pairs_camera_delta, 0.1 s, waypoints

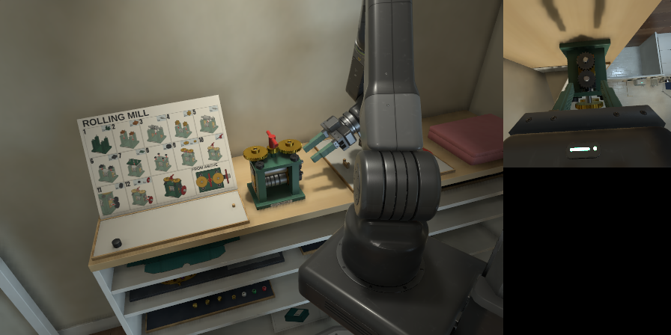R 176 -43 960, -78 61 15, 25 52 -82, 50. Camera 629, -9 -83 -55

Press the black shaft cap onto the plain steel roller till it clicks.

position x=-8 y=-36 z=-28 rotation rx=-0.3 ry=-0.2 rz=+0.3 grip=-16
